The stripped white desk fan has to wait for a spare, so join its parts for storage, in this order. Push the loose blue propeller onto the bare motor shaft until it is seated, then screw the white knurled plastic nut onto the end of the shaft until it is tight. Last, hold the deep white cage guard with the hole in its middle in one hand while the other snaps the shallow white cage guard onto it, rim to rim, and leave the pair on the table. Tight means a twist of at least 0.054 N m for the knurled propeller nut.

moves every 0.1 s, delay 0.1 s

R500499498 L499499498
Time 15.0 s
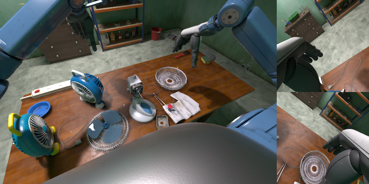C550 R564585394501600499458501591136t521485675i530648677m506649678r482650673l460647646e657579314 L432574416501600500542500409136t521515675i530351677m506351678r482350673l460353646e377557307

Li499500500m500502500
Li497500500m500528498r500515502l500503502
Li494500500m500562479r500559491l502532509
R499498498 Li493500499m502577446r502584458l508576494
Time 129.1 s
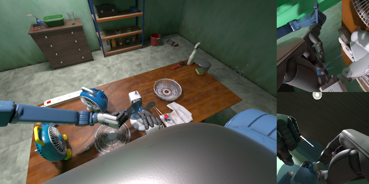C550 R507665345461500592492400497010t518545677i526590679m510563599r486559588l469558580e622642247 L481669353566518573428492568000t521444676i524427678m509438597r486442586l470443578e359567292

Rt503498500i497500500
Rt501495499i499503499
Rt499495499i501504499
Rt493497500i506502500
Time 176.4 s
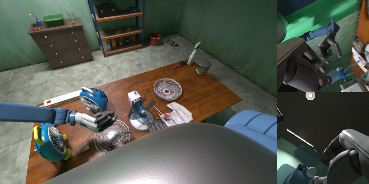C550 R516664334455500589500400500034t521528676i521605678m509562605r486557593l470555585e631635244 L462650337575522562437495578004t533447676i521405680m508439612r486443595l470445585e349542282

Lt529427441i511426464m499360520r490369548l474408552
Lt494439447i512461474m501385474r492371503l472387515
Lt485466471i510486488l480420484
Li507491491l496471482
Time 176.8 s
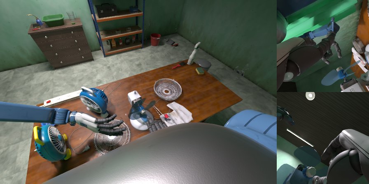C550 R516664334455500589500400500034t521528676i521605678m509562605r486557593l470555585e631635244 L462650337575522562437495578043t593366616i531305646m506299661r476325662l446362646e349542282

Lt494497500m500496496r499488488l502489489
Re496498494 Lt496498500
Re490500482
R500499498e486502472 Lt502500499
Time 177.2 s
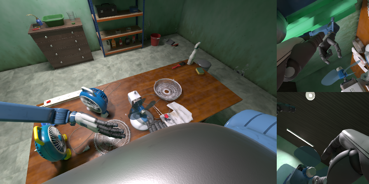C550 R516665334455500589500400500034t521528676i521605678m509562605r486557593l470555585e631635243 L462651337575522562437495578043t580353606i538296638m506282645r475296640l443327622e349542282

Re484504468 Lt502501500
Re482503469 L500499498
Re480503469
R501500499500500500500e479503470 Lt497499500
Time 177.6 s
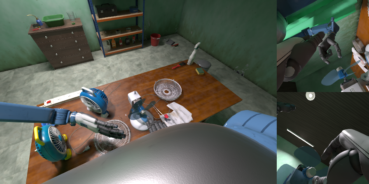C550 R516665334455500589500400500034t521528676i521605678m509562605r486557593l470555585e625636232 L462651337575522562437495578043t581353606i538296638m506282645r475295638l444326621e349543282

Re478503471
R500499498e476503473 Lt498499500
R500499498e475502474
Re474502475
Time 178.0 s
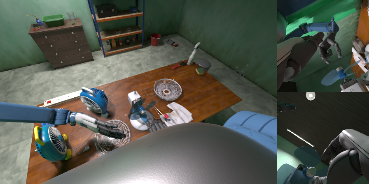C550 R516665334454500589499400500034t521528676i521605678m509562605r486557593l470555585e616637220 L462651337575522562437495578042t579352606i538296638m506282645r475295638l444326621e349543282

Re473503476
Re472503477 Lt501500500
Re471502478
Re470501480 Lt502501500
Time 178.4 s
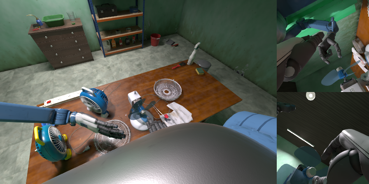C550 R516665334455500589499400500034t521528676i521605678m509562605r486557593l470555585e606638209 L462651337575522562437495578042t580353606i538296638m506282645r475295638l444326621e349543282

R499500498499498499500e475500483 L500499499501499501500t499500500
R496502496497495498500e491497489 L498499500505497503500t501500500
R493503494494491497500e513494499 L496499502509495506500t498499500
R490504491491487495500e531491508 L495498503512493508500
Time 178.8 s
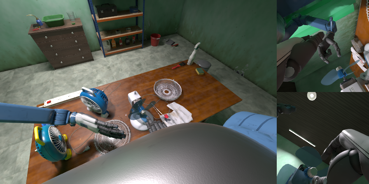C550 R515666333452502588498400502034t521528676i521605678m509562605r486557593l470555585e597638202 L462651338574521564436492576043t580353606i538296638m506282645r475295638l444326621e348543281

R489505491490484494500e540489514 L494498503514492508500
R488505491490483494500e542489520 L494499502514492508500
R486505491489483494500e543489525 L493500503514492509500
R485506491489484493500e542489529 L492500504514492510500t502501500
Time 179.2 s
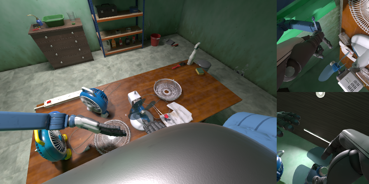C550 R510669330436517575489402513035t521528676i521605678m509562605r486557593l470555585e611633207 L459651340564516575430471565042t579352606i538296638m506282645r475295638l444326621e340546270

R486507492489485493500 L491500504515493510500t502501500
R486506492488485493500 L491500503514494511500t501500500
R485507492487486492500 L491501503513495512500t498499500
R484507492487487490500 L490502503513495513500t498499500
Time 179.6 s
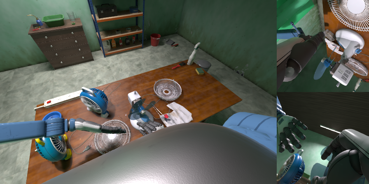C550 R503673325425535556475406525035t521528676i521605678m509562605r486557593l470555585e626629219 L454651343554508584430448550043t581353606i538296638m506282645r475295638l444326621e334557255

R484508492486489489500 L488503503512497514500t497499500
R484508493486491488500 L487503502510498515500
R485509493486493487500 L487503503509500516500t499500500
R485510494486495487500 L486505502507501517500t501500500e498504491
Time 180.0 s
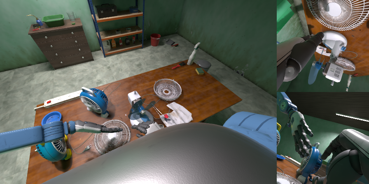C550 R496678322424555535458418538035t521528676i521605678m509562605r486557593l470555585e638626234 L449652345549504587441427536042t578352606i538296638m506282645r475295638l444326621e331567244

R486510495486497486500 L486505501506503517500e499498497
R487510496486500486500 L486506500505505517500e499490503
R488510497486502486500 L487506500504507517500e499484508
R490511497486504486500 L487507499503509516500e501479514
